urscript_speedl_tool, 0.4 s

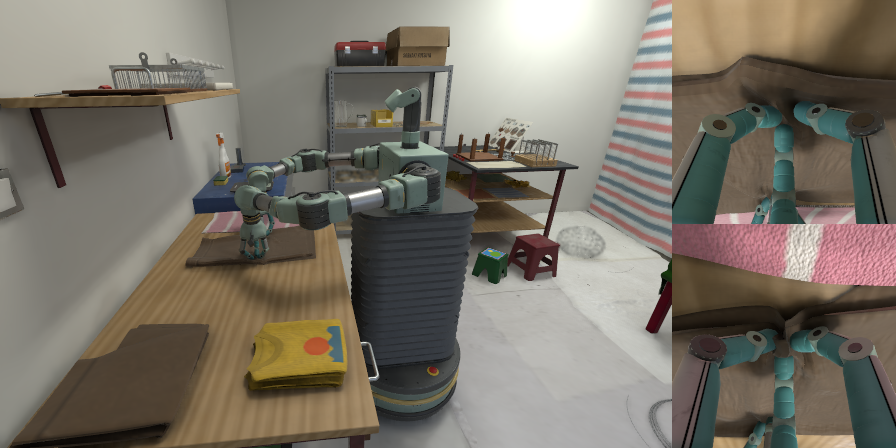R -316 584 1265, 2 99 -14, 94 -7 -32, 12, tips 0 -13 143, 11 9 143, -14 8 145. L -301 582 1076, -3 99 14, -79 6 -61, 12, tips 0 19 145, 9 -6 145, -12 -7 146. Base. Camera 1379, 0 39 92, 100 1 0

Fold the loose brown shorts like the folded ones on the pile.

speedl(in_tool([0.005, -0.003, -0.001, 0.00, 0.00, 0.00]), a=5) # right
rq_move(243) # right
set_thumb([0.000, 0.033, -0.022]) # right
set_index([-0.042, -0.023, -0.033]) # right
set_middle([0.038, -0.023, -0.034]) # right
speedl(in_tool([0.004, 0.002, -0.004, 0.00, 0.00, 0.00]), a=5) # left
rq_move(233) # left
set_thumb([0.000, -0.015, -0.001]) # left
set_index([-0.010, 0.006, 0.000]) # left
set_middle([0.008, 0.005, 0.000]) # left
set_base([0.000, 0.000, 0.000])
